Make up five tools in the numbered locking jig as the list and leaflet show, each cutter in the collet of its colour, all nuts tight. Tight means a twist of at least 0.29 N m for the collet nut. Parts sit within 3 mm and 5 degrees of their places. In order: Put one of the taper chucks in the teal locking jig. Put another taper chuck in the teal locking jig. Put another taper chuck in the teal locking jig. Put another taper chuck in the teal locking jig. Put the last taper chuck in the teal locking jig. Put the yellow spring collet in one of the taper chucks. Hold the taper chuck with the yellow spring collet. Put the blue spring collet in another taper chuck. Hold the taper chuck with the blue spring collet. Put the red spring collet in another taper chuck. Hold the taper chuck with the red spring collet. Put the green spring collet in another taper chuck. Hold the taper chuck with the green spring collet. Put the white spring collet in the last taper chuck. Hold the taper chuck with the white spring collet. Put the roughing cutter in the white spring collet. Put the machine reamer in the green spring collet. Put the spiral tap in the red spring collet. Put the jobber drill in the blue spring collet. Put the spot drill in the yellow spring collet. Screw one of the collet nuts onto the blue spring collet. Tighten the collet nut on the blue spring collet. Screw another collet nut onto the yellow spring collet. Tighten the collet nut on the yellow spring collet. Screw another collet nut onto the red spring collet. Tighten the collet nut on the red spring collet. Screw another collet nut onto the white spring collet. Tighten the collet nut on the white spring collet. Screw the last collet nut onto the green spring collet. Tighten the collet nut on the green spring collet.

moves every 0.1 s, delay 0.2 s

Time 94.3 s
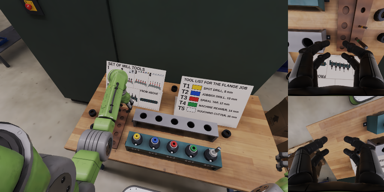C552 R648661279500600500413500549040t519472647i518528647m482528646r482472646e580615246 L466679367501600500402501521030t519523647i518477646m482477647r482523647e456620291

L462519518
L474527512
L486528506
L495523502
L500512500
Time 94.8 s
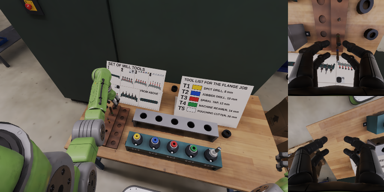C552 R648661279500600500413500549040t519472647i518528647m482528646r482472646e580615246 L445687377501600499402501521030t519523647i518477646m482477647r482523647e449620301

L501504498
hold
hold
hold
hold
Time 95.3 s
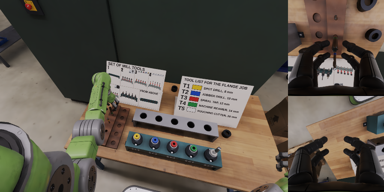C552 R648661279500600500413500549040t519472647i518528647m482528646r482472646e580615246 L444693378500600500402500521030t519523647i518477646m482477647r482523647e449621301

L501506501t500499500m500502500r500499500
L502513501t500495499i500506499m500507498r500494499
L502519501t500498500i500502500m500503500r500498500
L501521500500500500500t500498499i500502499m500503499r500497499
L500519499t500495498i500506498m500507498r500493498
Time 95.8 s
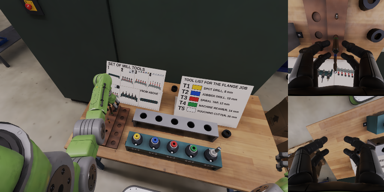C552 R648661279500600500413500549040t519472647i518528647m482528646r482472646e580615246 L445697379500600500402500521025t519520646i518479646m482481646r482520646e449622302

L500514499t500499500i500501500m500502500r500498500
L499507499t500497500i500505499m500505499r500495499
Lt500499502i500500502m500501502r500499502
Lt500497501i500502501m500503501r500498501
Lt500496500i500502501m500503501r500498501
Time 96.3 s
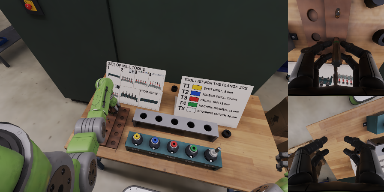C552 R648661279500600500413500549040t519472647i518528647m482528646r482472646e580615246 L445705379500600500402500521018t519517646i518483645m482486645r482516645e449623304

Lt500495500i500504500m500505500r500495500
Lt500495500i500504500m500505500
Lt499500500i500499500m500505500r500495500
Lt500501500m500505500r500495500
Lm500504500r500495500
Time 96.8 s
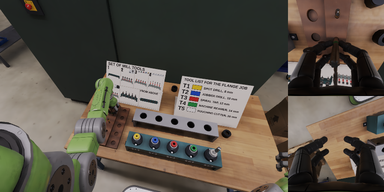C552 R648661279500600500413500549040t519472647i518528647m482528646r482472646e580615246 L445705379500600500402500521011t519513647i518485647m482491647r482511647e449623304

Lm500503500r500495500
Lt500495499i500505499m500505498r500496498
Lt500492497i500511497m500510495r500491496
Lt500489496i500515495m500514493r500487493
hold
Lt500490496
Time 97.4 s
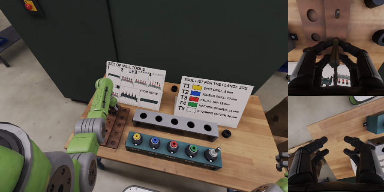C552 R648661279500600500413500549040t519472647i518528647m482528646r482472646e580615246 L445705379500600500402500521010t519512647i518486646m482495647r482507647e449623304

L500498499m500513494
L500492499
L501484499
L505475497
L510468493
L518465489
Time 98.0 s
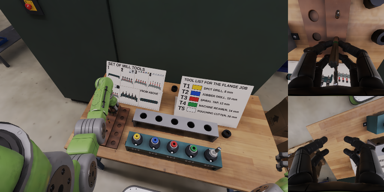C552 R648661279500600500413500549040t519472647i518528647m482528646r482472646e580615246 L445702379500600500402500521009t519511647i518486647m482495646r482506646e449623303

L526465485e510498486
L535469480e513500484
L541474477
L545480475
L547485474
